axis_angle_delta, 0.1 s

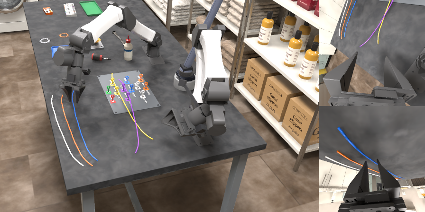R 498 37 19, 23 39 -89, -91 41 -6, 27. L 199 367 113, 58 -31 -75, -81 -32 -49, 75. Camera 593 1332 940, -27 -76 -59, -95 30 6

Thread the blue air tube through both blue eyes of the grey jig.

right position: 0.0 0.0 -0.5; rotation: -0.55 0.83 0.02 0.5; gripper: 1.8
left position: 0.0 0.0 0.0
